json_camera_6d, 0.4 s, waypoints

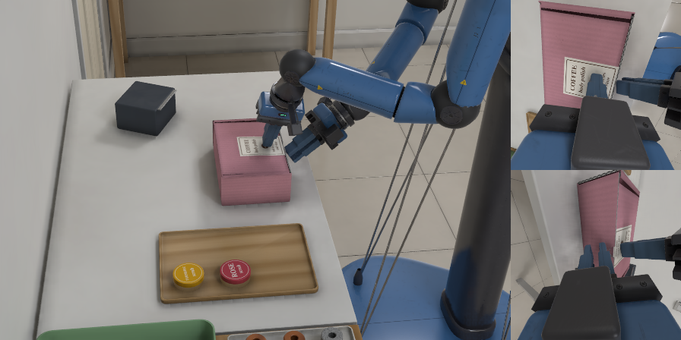R 85 -39 1803, -78 62 5, -49 -56 -67, 14. L 28 -70 1777, -26 62 74, 96 13 23, 0. Base. Camera 1072, 2 -81 -58
{"right": {"position": [0.085, -0.039, 1.803], "rotation": [0.381, 0.547, -0.745, -0.489, -0.564, -0.665], "gripper": 0.014}, "left": {"position": [0.028, -0.070, 1.777], "rotation": [-0.045, -0.776, 0.629, 0.965, 0.129, 0.229], "gripper": 0.000}, "base": [0.000, 0.000, 0.000]}

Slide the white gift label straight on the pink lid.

{"right": {"position": [0.084, -0.039, 1.802], "rotation": [0.381, 0.547, -0.746, -0.492, -0.563, -0.664], "gripper": 0.014}, "left": {"position": [0.032, -0.069, 1.778], "rotation": [-0.046, -0.776, 0.629, 0.966, 0.124, 0.225], "gripper": 0.000}, "base": [0.000, 0.000, 0.000]}
